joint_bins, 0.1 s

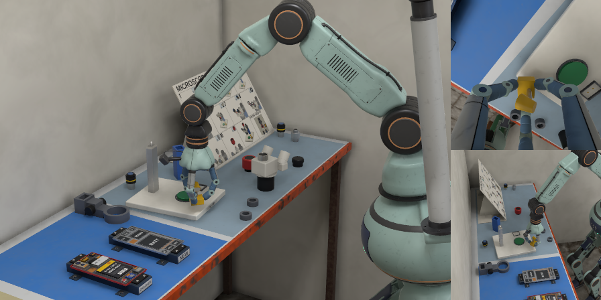R joints 5 34 97 2 38 91, 503 -49 829, 2 0 -100, -13 -99 -1, 30, tips 0 -23 146, 21 12 146, -19 11 145. Torso joints 236. Base. Camera 105 1735 1683, 16 -92 -37, -99 -17 -1

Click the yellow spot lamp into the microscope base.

135 130 123 130 131 133 27 128 128 128 128 128 128 128 128 128 128 128 128 128
